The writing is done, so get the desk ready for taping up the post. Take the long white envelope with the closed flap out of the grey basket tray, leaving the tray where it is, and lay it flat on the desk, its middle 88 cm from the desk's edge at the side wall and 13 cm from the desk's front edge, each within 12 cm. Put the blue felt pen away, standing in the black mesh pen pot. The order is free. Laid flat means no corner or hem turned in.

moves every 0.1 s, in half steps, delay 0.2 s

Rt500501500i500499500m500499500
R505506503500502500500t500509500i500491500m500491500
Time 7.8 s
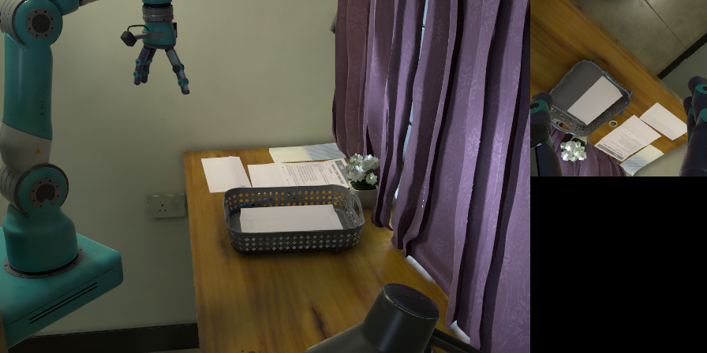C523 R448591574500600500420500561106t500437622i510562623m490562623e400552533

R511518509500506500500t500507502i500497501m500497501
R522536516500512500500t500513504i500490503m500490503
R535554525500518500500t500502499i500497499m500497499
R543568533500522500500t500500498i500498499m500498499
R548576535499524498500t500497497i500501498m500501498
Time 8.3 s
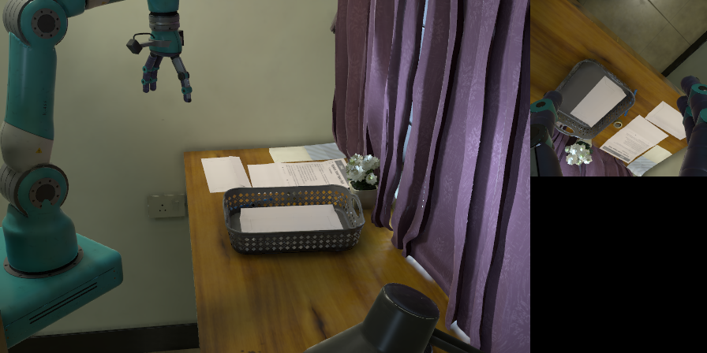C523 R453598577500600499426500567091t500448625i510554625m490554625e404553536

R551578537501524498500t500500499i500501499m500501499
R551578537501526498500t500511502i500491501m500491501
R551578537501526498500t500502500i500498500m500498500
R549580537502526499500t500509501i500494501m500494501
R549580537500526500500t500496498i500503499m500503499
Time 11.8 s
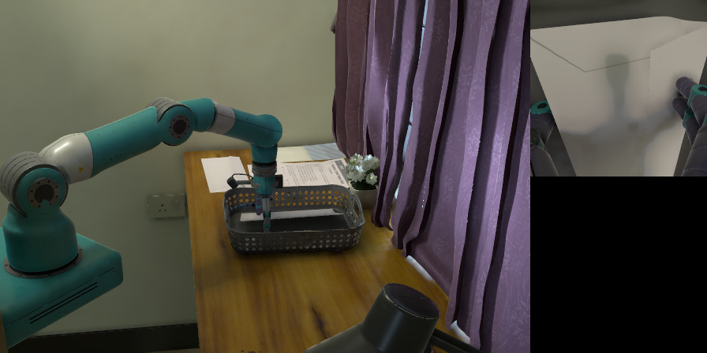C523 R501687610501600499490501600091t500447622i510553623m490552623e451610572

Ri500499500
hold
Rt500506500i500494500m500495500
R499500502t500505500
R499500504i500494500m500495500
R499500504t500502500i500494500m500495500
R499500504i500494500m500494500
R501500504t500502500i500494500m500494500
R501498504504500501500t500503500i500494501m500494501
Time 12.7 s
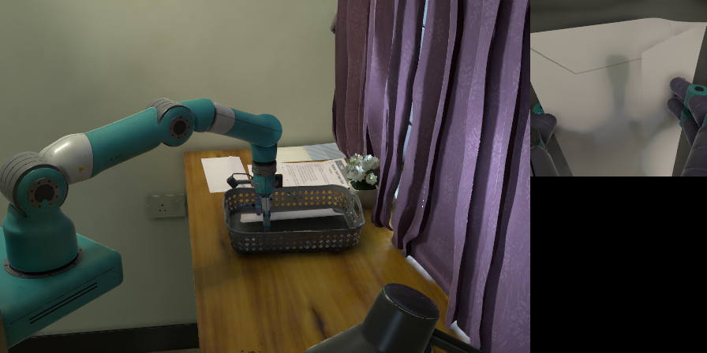C523 R500686611501600499491501600080t500452622i510546623m490547623e450611572

R501496502513500502500t500503500i500494501m500494501
R500492500521500502500t500504500i500494500m500495500
R499488498530500503500t500504500i500495500m500496500
R501488496535500504500t500504500i500495500m500496500
R500488494537500503500t500504500i500495500m500495500
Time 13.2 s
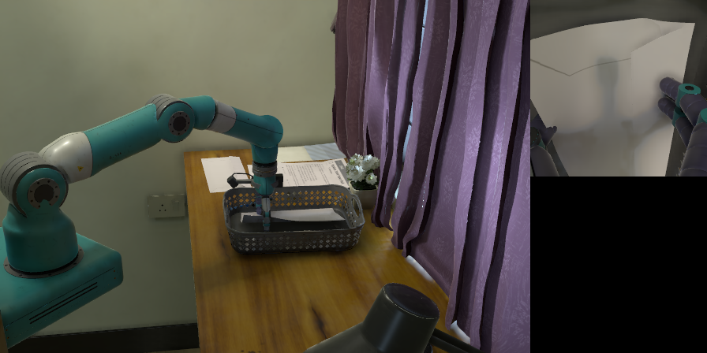C523 R500685612499599511490489599068t500456622i510538623m490539623e451604568

R500488494537500503500t500504500i500495500m500495500
R502490493537500503500t500504500i500495500m500495500
R502492493537500505500t500504500i500495500m500495500
R501494491537500505500t500504500i500495500m500495500
R502496493535500504500t500504500i500495500m500495500
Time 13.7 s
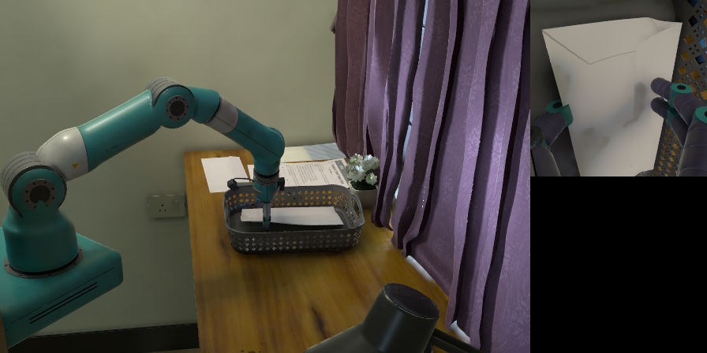C523 R500682611496590544491456589056t500461622i510531623m490533623e454596559

R501496496530500503500t500505500i500495500m500495500
R501496498526500503500t500505500i500495500m500495500
R500496500517500501500t500505500i500495500m500495500
R499498502508500500500t500505500i500495500m500494500
R499496504t500505500i500495500m500494500
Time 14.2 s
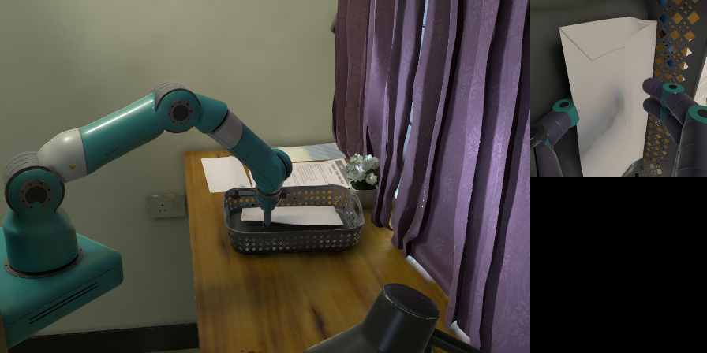C523 R501681610494574567493433574043t500468622i510525623m490526623e457597553

R499496504502498501500t500505500i500495500m500494500
R499496504t500505500i500495500m500494500
R499496504t500505500i500495500m500494500
R500494506t500506500i500495500m500494500
R499496504502500499500t500506500i500495500m500494500
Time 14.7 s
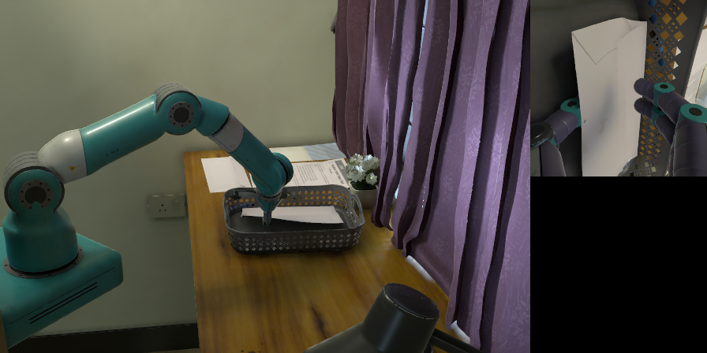C523 R500680611493572569493431572029t500475622i510518623m490518623e457597553

R499496504t500506500i500495500m500494500
R499496504t500506500i500495500m500494500
R499496504t500506500i500495500m500494500
R499496504502500501500t500506500i500495500m500494500
R499496504t500506500i500494500m500494500
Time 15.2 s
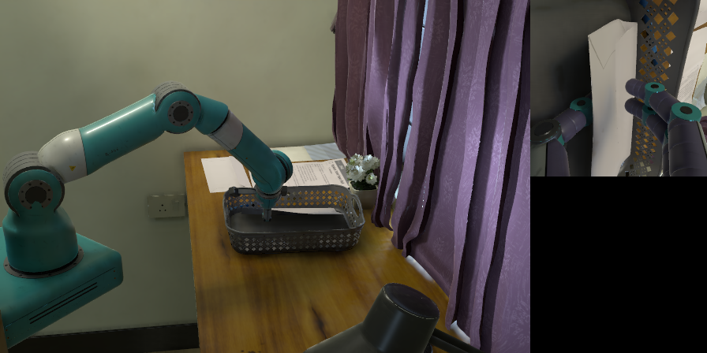C523 R500678612493571570493430571013t500483622i510511623m490510624e457597553

Rt500506500i500494500m500494500
Rt500506500i500494500m500494500
Rt500506500i500494500m500495500
Rt500506499i500494499m500496499
Rt500507499
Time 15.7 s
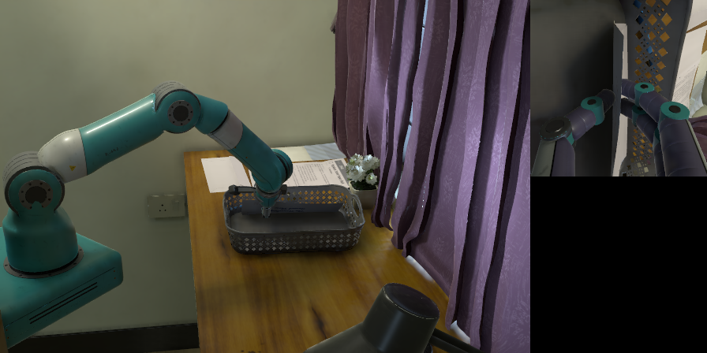C523 R500678613493571570493429570000t500491623i510504624m490502624e457597553

Rt500504498i500497498m500495498
Rt500508496i500494497m500493496
Rt500509496i500492497m500492496
hold
Ri500493497
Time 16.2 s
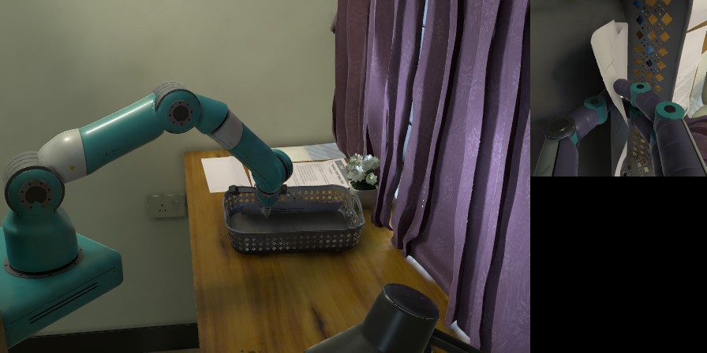C523 R500678613493571570493429570000t500492623i510502624m490502624e457597553

hold
hold
R500490500
R500476500
R500452500
R501430498
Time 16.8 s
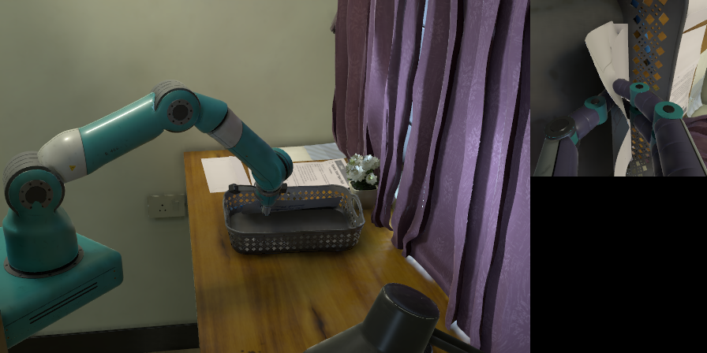C523 R500675613493571570493429570000t500492623i510502624m490502624e456595553

R498420486
R498422471498500501500
R494438445496500499500
R492454421494498500500
R492468406492498500500
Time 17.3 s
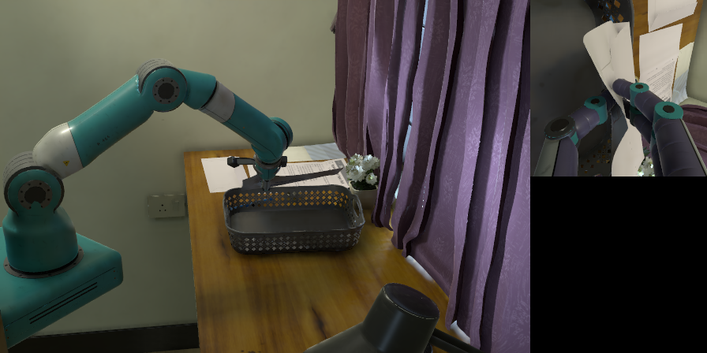C523 R500656606494572569493430571000t500492623i510502624m490502624e450582547

R490478399492498500500
R489486397491498499500
R491490394491498499500
R491492394490498501500
R490494392490498501500
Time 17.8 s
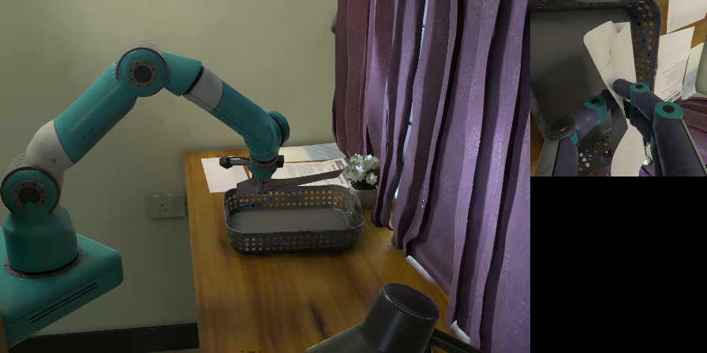C523 R497650579494576564491436576000t500492623i510502624m490502624e445572534

R488498393490498501500
R489500395491498499500
R491504394491498499500
R490508392490498501500
R491510394490498501500
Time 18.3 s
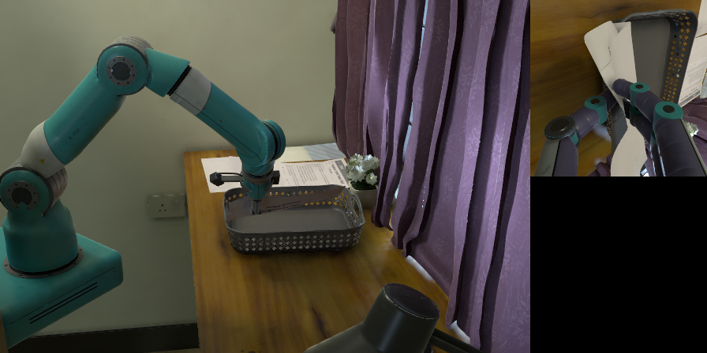C523 R494649549494581558490442581000t500492623i510502624m490502624e441569522

R491516394489498499500
R490524400491498499500
R492534412492498500500
R495552437494498500500
R497570461
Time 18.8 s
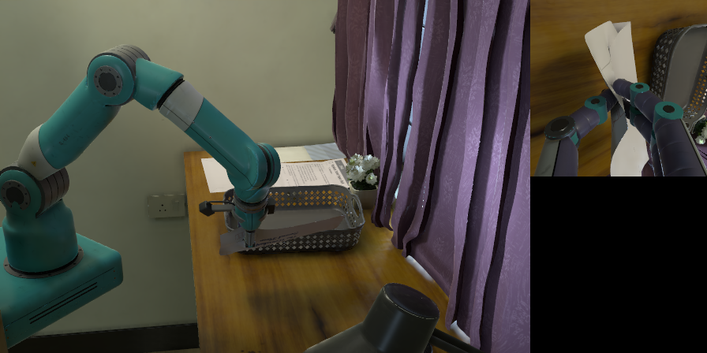C523 R491654522493585552489448585000t500492623i510502624m490502624e442572511

R499576482
R500574494
R500562500
R498546501
R500530500
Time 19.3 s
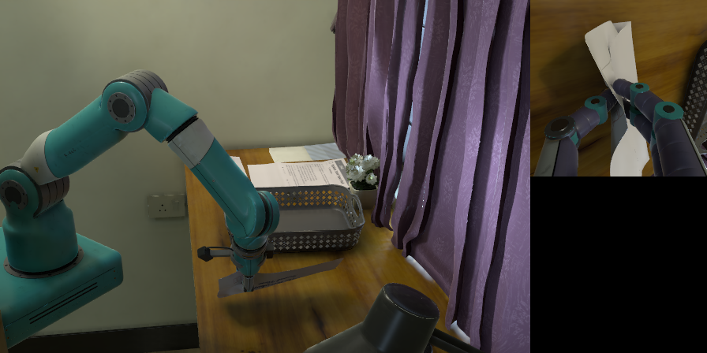C523 R491673517493586551488449585000t500492623i510502624m490502624e449581506

R500518500
R500508500498500499500
hold
hold
hold
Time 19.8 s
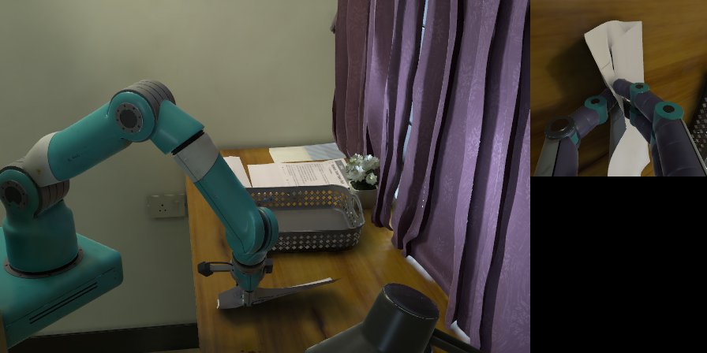C523 R491678517493587550488450586000t500492623i510502624m490502624e451583505

R500502500t500508496i500494497m500493497
R500504500498500501500t500497500i500506501m500505501
R502506499496500501500t500476501i500523502m500523502
R501510498494500500500t500463500i500542500m500542500
R499512498493500498500t500467499i500536499m500537499
R500512500493502498500t500478498i500525498
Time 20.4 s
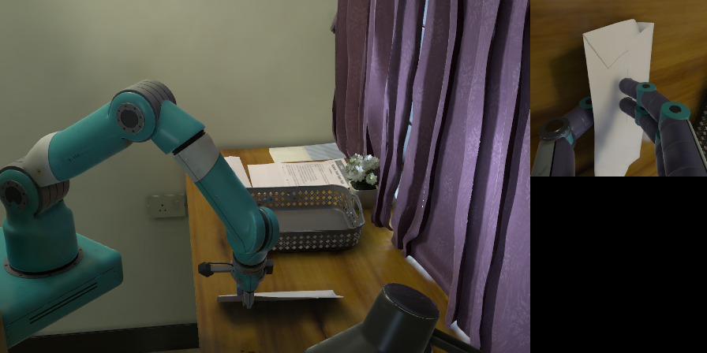C523 R491680516493588547488452587030t500474625i510519626m490519626e451583506

R499510502491502499500t500490498i500513497m500514497
R499510504489500499500i500507498
R500508506489498499500
R499508504489500499500
R500506500491500499500
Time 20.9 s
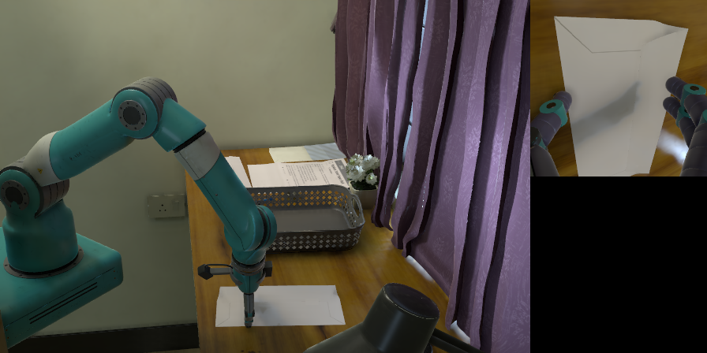C523 R491683517495592540488460591079t500453622i510546623m490546623e451583508

R501504498493500498500
R501502489496500499500
R501496483t500498500
R502482480
R503464482
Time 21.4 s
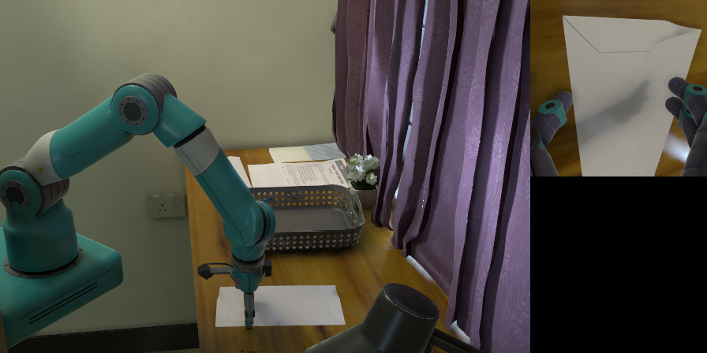C523 R491683515496594534487465593079t500453622i510547623m490547623e451582509

R502442487
R501422491
R498412501
R496416514500498500500
R491436540498496499500
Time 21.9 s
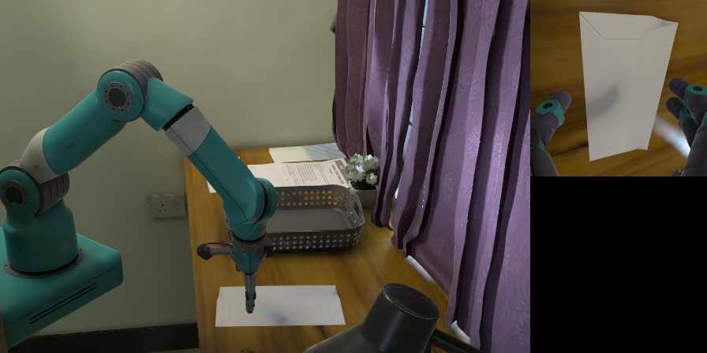C523 R491666512496594534487466593080t500452622i510547623m490547623e444573510

R486462565497494497500
R479484588498494494500
R477496601498492492500
R476502606498492492500
R476502606498492492500
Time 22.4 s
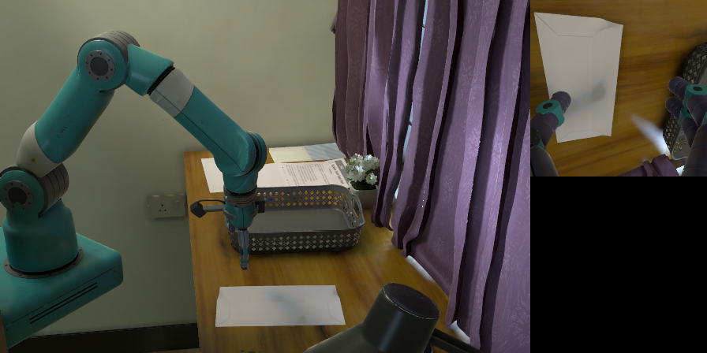C523 R487656531499595531481469593080t500452622i510547623m490547623e435564521

R476502606496492493500
R474502606496492493500
R474504606498490492500
R476504606498492492500
R476502606498492492500
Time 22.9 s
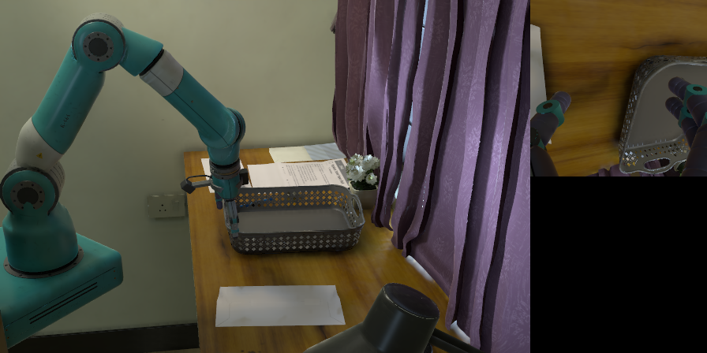C523 R480657560503596527471475592080t500452622i510547623m490547623e429561534

R476502606498492492500
R476502606498492492500
R476504606498490492500
R476504606498490492500
R476504606498492492500
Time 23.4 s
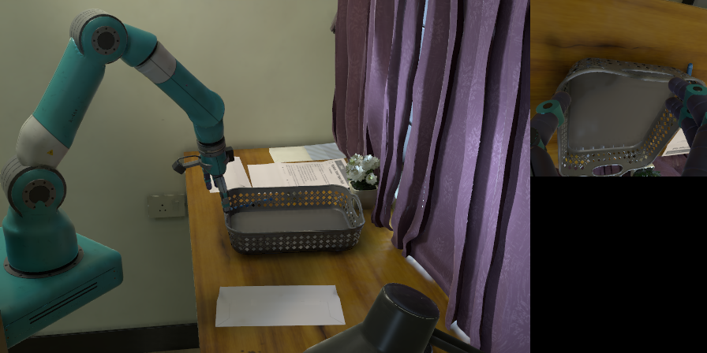C523 R473658589509597523462482591080t500452622i510547623m490547623e425562548

R476502608500492492500
R476502608498492492500
R476504606498492492500
R476504606498490492500
R477504601498492492500
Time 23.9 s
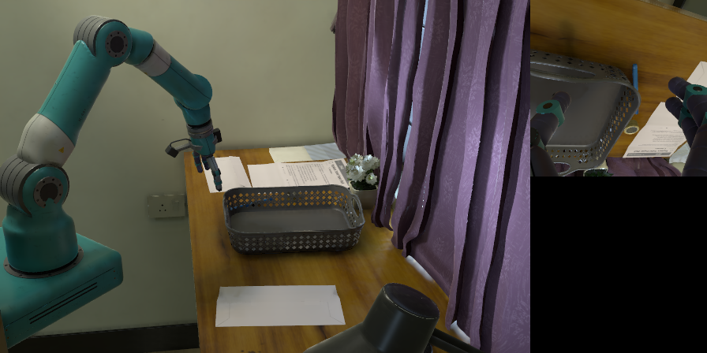C523 R467659618514597521454488588080t500452622i510547623m490547623e423568563

R478504592498494492500
R486502569498494494500
R491502547501496496500
R496502522501498498500
R500500506
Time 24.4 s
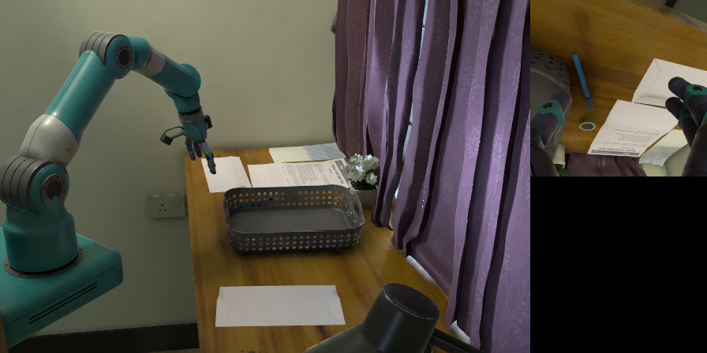C523 R462659639519596519449493586080t500452622i510547623m490547623e421578576

hold
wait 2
Rt500498501i500503501m500502501
Rt500492501i500508501m500508501
Rt500490501i500510501m500512500
Rt500487499i500510500m500513499
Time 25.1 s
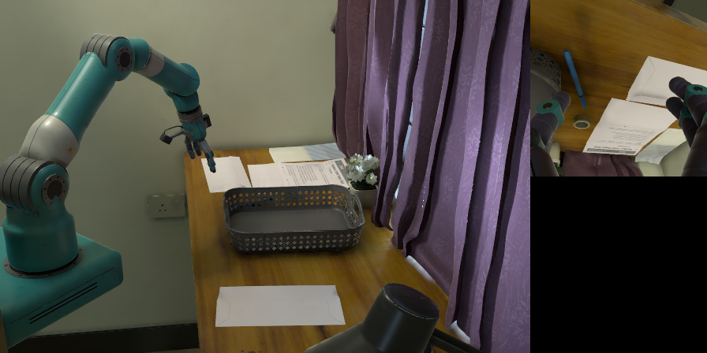C523 R462659640519596519448493585086t500449623i510550624m490550624e421578577

Ri500509499
hold
hold
hold
R516506510
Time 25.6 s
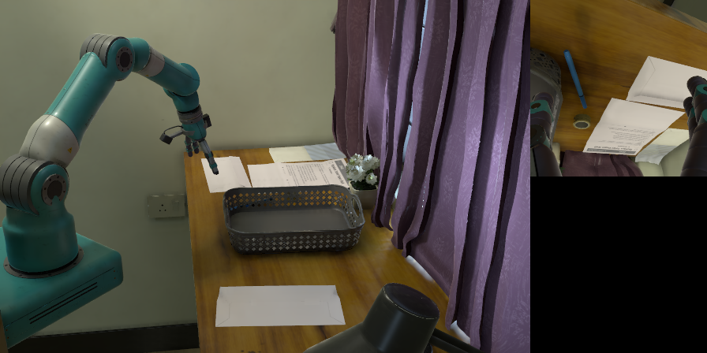C523 R462659640519596519448493585106t500437622i510562623m490563623e421578577

R532512522
R550520535
R563526543501498498500
R570530545
R565534541
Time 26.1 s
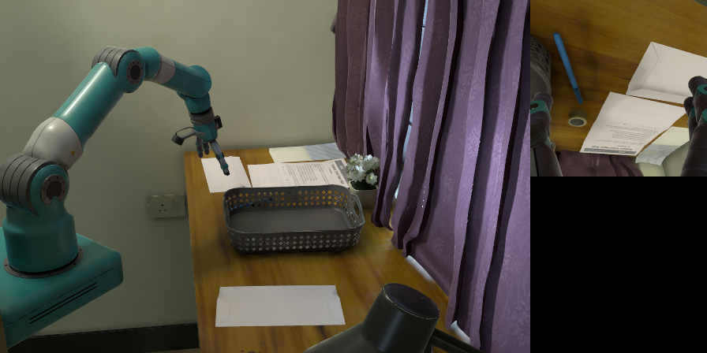C523 R472663647519596519448493585106t500436622i510563623m490563623e428590582

R547550523
R531564505
R520564492
R516558483
R513546481
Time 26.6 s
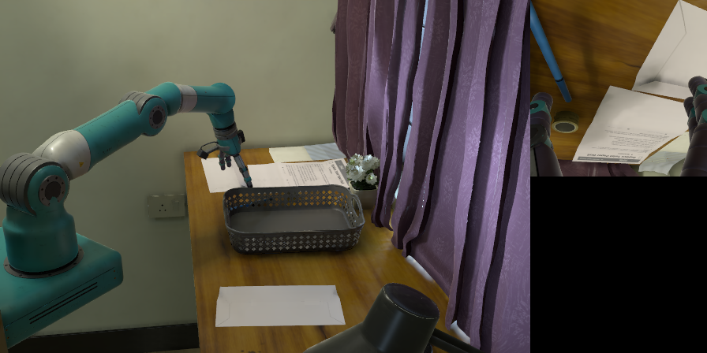C523 R483677651519596519447493585106t500436622i510563623m490563623e435612587

R510536484
R505526490
R503514495
R501506498
hold
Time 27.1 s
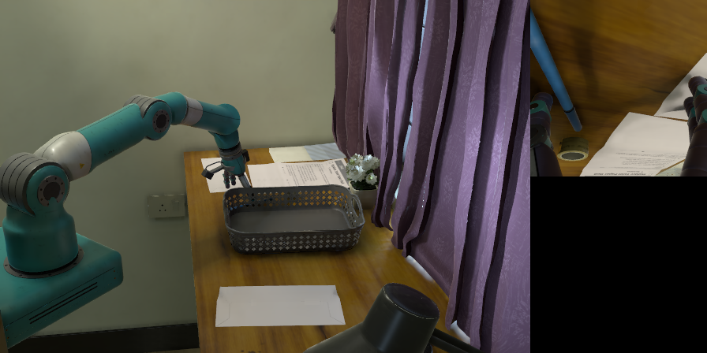C523 R485686648520596520447493585106t500436622i510563623m490563623e437613586

hold
R494500502t500504500i500495500m500495500
R487500506499500502500t500513500i500487500m500487500
R479500506495500506500
R472502504496500507500t500512500i500489500m500488500
R466502504497500509500t500509500i500495500m500495500
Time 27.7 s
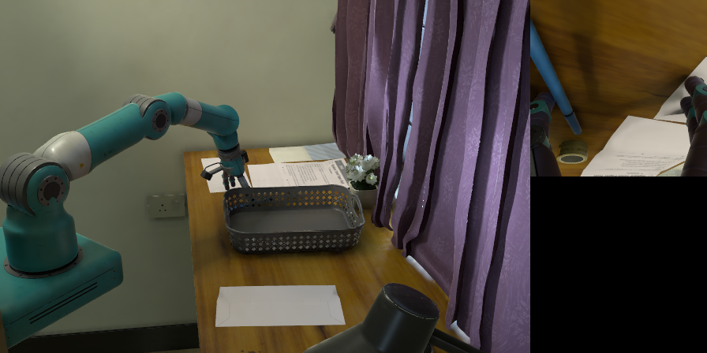C523 R484686648519596519448493585097t500443622i510554623m490554623e436613587

R463502503497500509500i500495500m500495500
R464504505497500509500t500503501i500498500m500498500
R464504507495500510500t500506502i500490501m500490501
R465504509496500507500t500519501i500481500m500481500
R469504507497502505500t500529498i500475498m500475498
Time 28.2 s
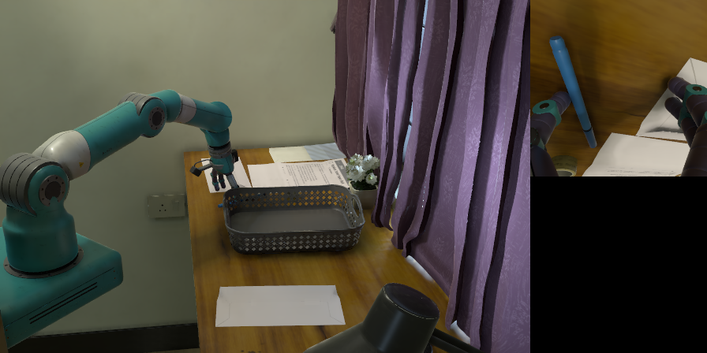C523 R474686649511598515448493585080t500451622i510546623m490546623e433613588

R475504508497502505500t500525497i500483498m500483498
R483504507499500504500t500491499i500513500m500513500
Rt500480500
R498500501501500502500t500477500
Rt500484498
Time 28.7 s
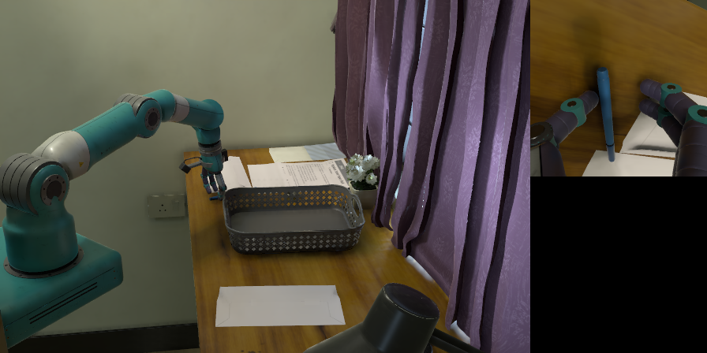C523 R468687651508599512449493586047t500470622i510531623m490531623e431613590

R502502499t500490498
Rt500493499
Rt500505498i500497497m500496496
Rt500514494i500489488m500489487
R502500499499500498500t500518489i500488486m500488486
